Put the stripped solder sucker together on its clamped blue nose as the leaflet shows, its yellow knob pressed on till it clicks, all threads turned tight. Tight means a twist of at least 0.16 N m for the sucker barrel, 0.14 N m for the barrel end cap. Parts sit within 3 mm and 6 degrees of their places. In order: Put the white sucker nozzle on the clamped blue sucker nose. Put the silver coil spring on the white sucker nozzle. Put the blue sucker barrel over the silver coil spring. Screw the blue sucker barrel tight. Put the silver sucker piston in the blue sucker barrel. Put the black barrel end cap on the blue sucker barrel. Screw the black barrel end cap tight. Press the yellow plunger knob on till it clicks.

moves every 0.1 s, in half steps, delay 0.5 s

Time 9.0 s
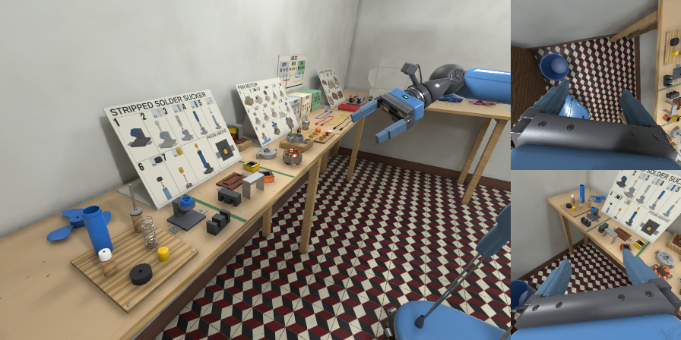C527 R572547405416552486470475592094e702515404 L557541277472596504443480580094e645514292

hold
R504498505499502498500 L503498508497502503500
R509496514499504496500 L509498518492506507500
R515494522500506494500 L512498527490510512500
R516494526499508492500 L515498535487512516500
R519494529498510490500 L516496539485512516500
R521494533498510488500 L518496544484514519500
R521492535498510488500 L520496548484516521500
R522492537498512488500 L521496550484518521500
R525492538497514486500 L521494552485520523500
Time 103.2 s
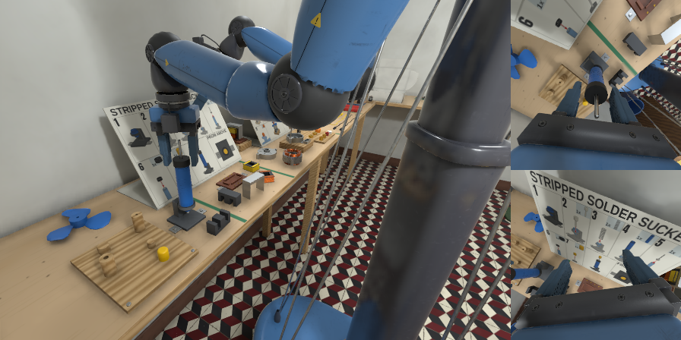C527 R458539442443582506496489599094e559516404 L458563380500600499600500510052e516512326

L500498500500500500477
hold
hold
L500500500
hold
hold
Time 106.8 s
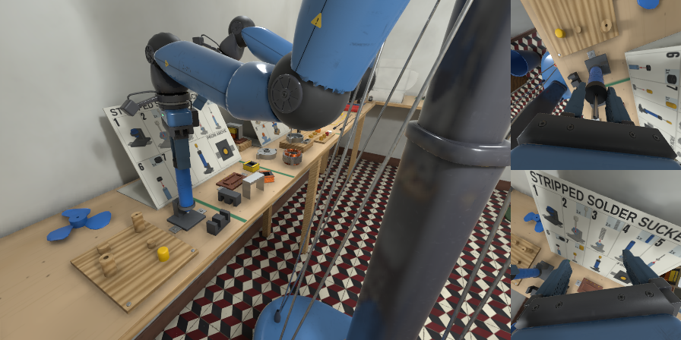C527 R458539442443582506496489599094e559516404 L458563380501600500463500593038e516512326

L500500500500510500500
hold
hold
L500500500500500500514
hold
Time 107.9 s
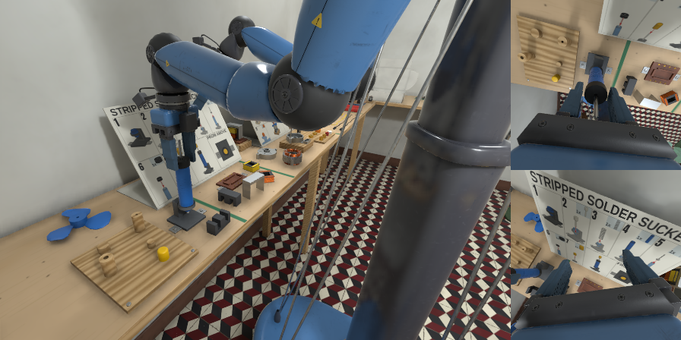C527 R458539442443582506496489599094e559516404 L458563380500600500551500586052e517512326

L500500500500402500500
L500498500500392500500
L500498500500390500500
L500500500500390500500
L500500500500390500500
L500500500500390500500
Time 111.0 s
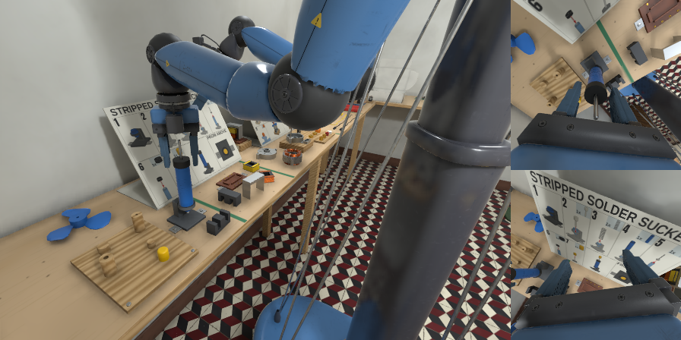C527 R458539442443582506496489599094e559516404 L458563380500600499592500540052e516512326

L500500500500500500477
hold
hold
hold
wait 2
L500500500499526498500
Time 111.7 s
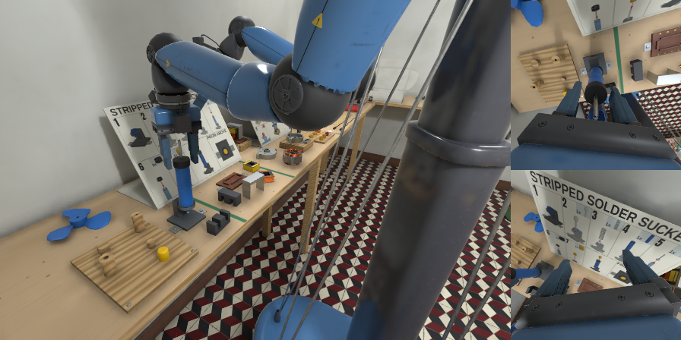C527 R458539442443582506496489599094e559516404 L458563380500600500583500556052e517512326

L500500500499570498500
L500500500500598500500
L500500500502606499500
L500500500499608498500
L499500498500608500500
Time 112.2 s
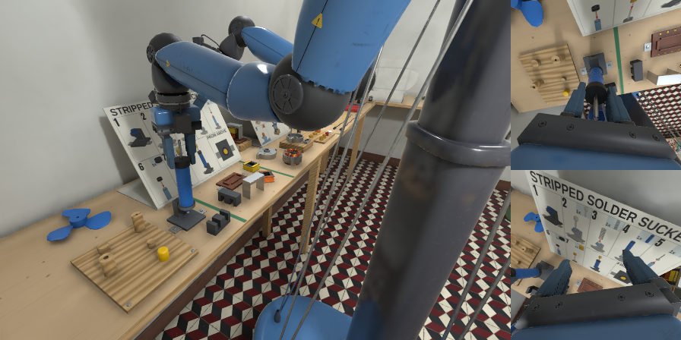C527 R458539442443582506496489599094e559516404 L458563380500600500583501556038e517512326

L499500498499608498500
L500500500499610498500
L500500500500608500500
L499500498500608500500
L500500500499608498500
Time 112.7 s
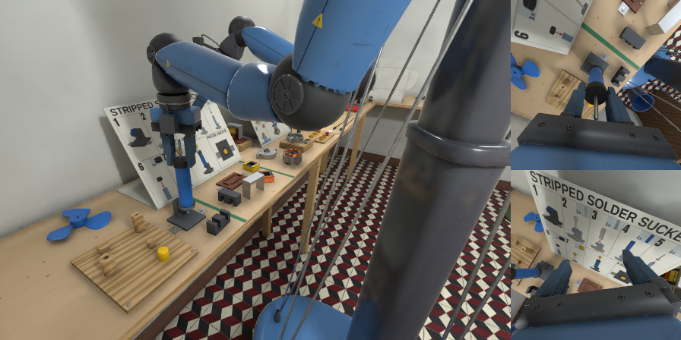C527 R458539442443582506496489599094e559516404 L458563380499600500597500474038e517512326

L500500500498608501500
L500500500498608501500
L500500500498610501500
L500500500498610501500
L500500500498608501500
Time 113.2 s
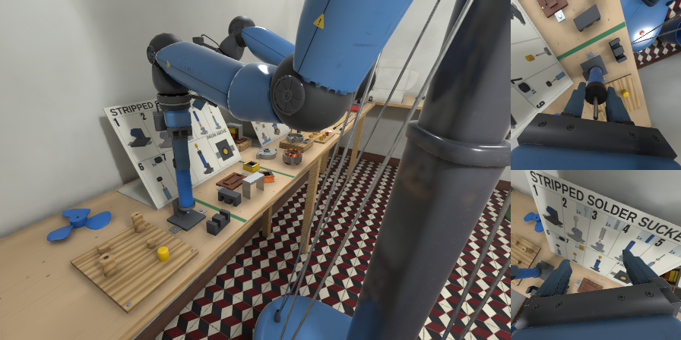C527 R458539442443582506496489599094e559516404 L458563380499600501528501404038e517512325

L500500500498608501500
L500500500498608501500
L500500500499608503500
L500500500501608502500
L500500500501608502500
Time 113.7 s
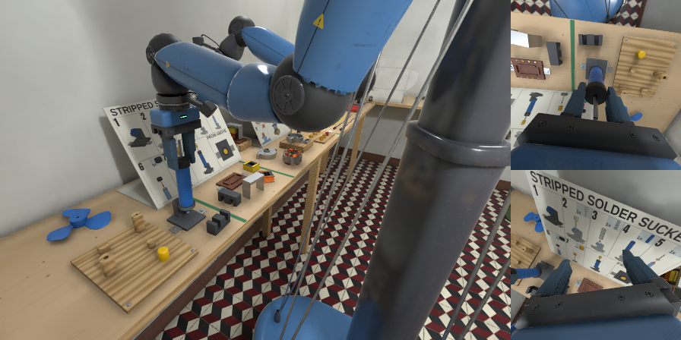C527 R458539442443582506496489599094e559516404 L459563380500600501432501427038e517512326

L500500500501610502500
L500500500501610502500
L500500500501608502500
L500500500501608502500
L500500500501608502500
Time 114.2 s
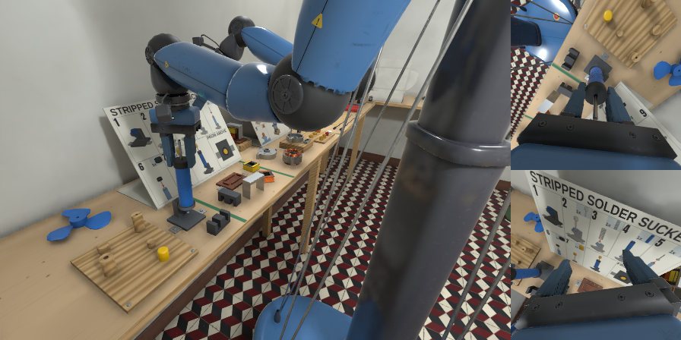C527 R458539442443582506496489599094e559516404 L458564380501600500402501520038e517512326

L500500500500608500500
L500500500502610499500
L502500499502590499500
L500500500500556500500
L500500500500526500500
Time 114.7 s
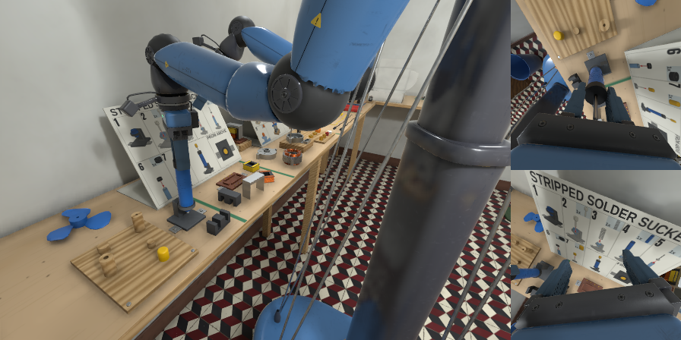C527 R458539443443582506496489599094e559516404 L458564380501600500467501595038e516512326

hold
hold
L500500500500504500522
hold
hold
